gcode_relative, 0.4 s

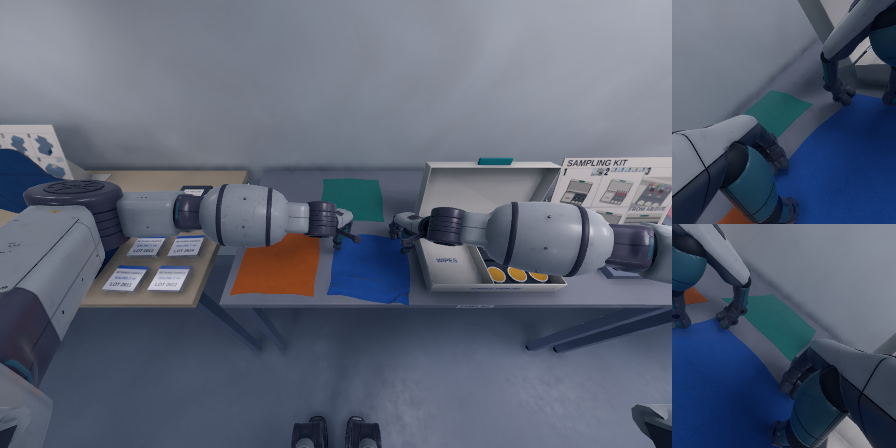R 584 -221 33, 1 0 -100, 97 23 1, 44, tips 21 26 153, 30 90 155, 6 90 155. L 600 -19 32, 0 0 -100, -94 34 0, 44, tips 22 -25 153, 30 -90 155, 5 -90 154. Base. Head 0 50. Camera 133 0 672, 64 0 -77, 0 -100 0

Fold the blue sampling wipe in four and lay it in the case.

T1 G91 G1 X-0.4 Y-2.4 Z-8.2 A0.1 B-0.4 C-0.5 S43.9
T2 G91 G1 X0.2 Y-0.6 Z-5.9 A0.0 B0.0 C0.0 S44.2
